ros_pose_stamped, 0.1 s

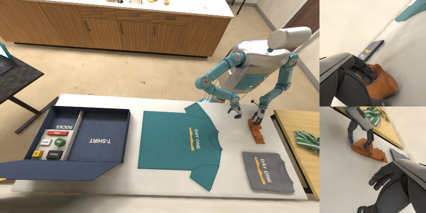R 356 -160 98, 0 0 -100, 68 73 0, 49, tips 15 15 124, 21 79 125, 4 78 125. L 416 77 27, 33 -14 -93, -85 38 -36, 46, tips 15 -16 124, 21 -77 125, 4 -77 125. Base. Camera 755 -926 1049, -48 11 -87, 11 99 6
right_pose: {position: {x: 0.3565, y: -0.1596, z: 0.0976}, orientation: {x: -0.366, y: -0.930, z: 0.002, w: 0.001}}
right_gripper: {position: 0.0485}
right_thumb: {thumb_x: 0.0154, thumb_y: 0.0150, thumb_z: 0.1242}
right_index: {index_x: 0.0211, index_y: 0.0785, index_z: 0.1250}
right_middle: {middle_x: 0.0042, middle_y: 0.0785, middle_z: 0.1253}
left_pose: {position: {x: 0.4161, y: 0.0767, z: 0.0267}, orientation: {x: -0.537, y: 0.823, z: -0.152, w: 0.100}}
left_gripper: {position: 0.0459}
left_thumb: {thumb_x: 0.0152, thumb_y: -0.0162, thumb_z: 0.1239}
left_index: {index_x: 0.0214, index_y: -0.0768, index_z: 0.1251}
left_middle: {middle_x: 0.0039, middle_y: -0.0772, middle_z: 0.1252}
base: {forward: 0.0000, left: 0.0000, turn_left: 0.000}

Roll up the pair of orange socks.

right_thumb: {thumb_x: 0.0153, thumb_y: 0.0152, thumb_z: 0.1242}
right_index: {index_x: 0.0212, index_y: 0.0792, index_z: 0.1250}
right_middle: {middle_x: 0.0044, middle_y: 0.0790, middle_z: 0.1258}
left_pose: {position: {x: 0.4169, y: 0.0764, z: 0.0251}, orientation: {x: -0.538, y: 0.823, z: -0.151, w: 0.100}}
left_thumb: {thumb_x: 0.0153, thumb_y: -0.0161, thumb_z: 0.1239}
left_index: {index_x: 0.0214, index_y: -0.0769, index_z: 0.1250}
left_middle: {middle_x: 0.0039, middle_y: -0.0773, middle_z: 0.1251}
base: {forward: -0.0001, left: -0.0001, turn_left: 0.000}
